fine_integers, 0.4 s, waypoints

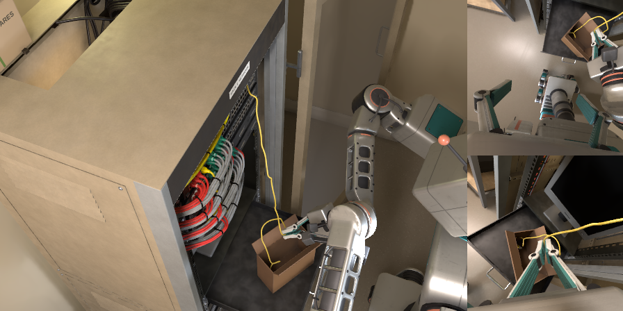R 545 59 290, 71 10 -70, 65 -49 58, 3. L 358 219 467, 0 0 -100, 0 -100 0, 144. Camera 319 783 1645, 29 -54 -79, -91 -41 -6
54481,5885,28967,22543,13811,10243,275,35791,21893,46708,31401,22,-19,14400

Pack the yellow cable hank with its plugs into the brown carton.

55279,5853,17773,26422,15542,4570,0,35739,21830,46771,31396,24,-11,14400
